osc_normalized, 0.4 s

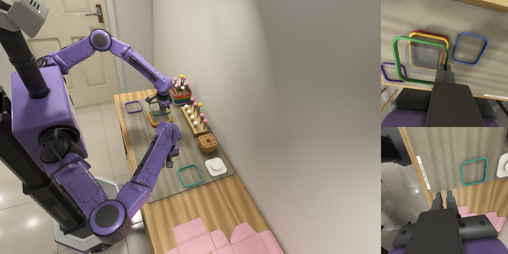R 411 -312 191, 0 0 -100, 99 -11 0, 14. L 554 43 122, 0 1 -100, -11 -99 -1, 4. Base. Camera 184 -753 989, 40 54 -74, 87 -48 12

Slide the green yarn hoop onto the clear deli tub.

[0.000, 0.000, 0.000, 0.000, 0.000, 0.000, 0.70, -0.002, -0.007, -0.151, 0.001, -0.009, 0.000, 1.00, 0.000, 0.000, 0.000]
